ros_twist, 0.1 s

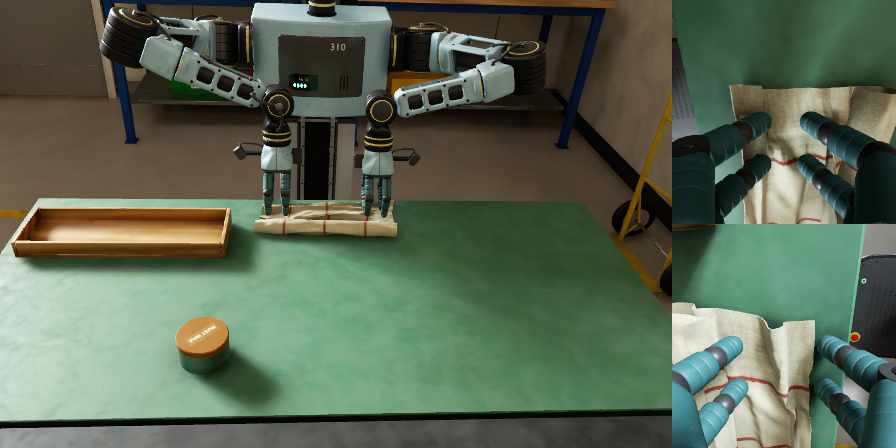R 343 -95 20, 19 0 -98, -98 0 -19, 53, tips 19 -37 131, 19 32 131, -19 32 131, -19 -37 131. L 355 119 18, 20 0 -98, 98 0 20, 20, tips 19 19 131, 19 -17 130, -19 -18 130, -19 19 131. Base. Camera 1448 -42 706, -83 6 -56, 4 100 4

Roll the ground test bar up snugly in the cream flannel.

right_twist: {linear: {x: -0.019, y: 0.003, z: -0.005}, angular: {x: 0.01, y: 0.37, z: 0.01}}
right_gripper: {position: 0.062}
right_thumb: {thumb_x: 0.000, thumb_y: 0.000, thumb_z: 0.000}
right_index: {index_x: 0.000, index_y: 0.000, index_z: 0.000}
right_middle: {middle_x: 0.000, middle_y: 0.009, middle_z: 0.001}
right_ring: {ring_x: 0.000, ring_y: 0.000, ring_z: 0.000}
left_twist: {linear: {x: -0.027, y: -0.002, z: -0.013}, angular: {x: -0.03, y: 0.34, z: 0.00}}
left_gripper: {position: 0.023}
left_thumb: {thumb_x: 0.000, thumb_y: 0.000, thumb_z: 0.000}
left_index: {index_x: 0.000, index_y: -0.013, index_z: 0.009}
left_middle: {middle_x: 0.000, middle_y: 0.000, middle_z: 0.000}
left_ring: {ring_x: 0.000, ring_y: 0.000, ring_z: 0.000}
cmd_vel: {linear: {x: 0.000, y: 0.000}, angular: {z: 0.00}}
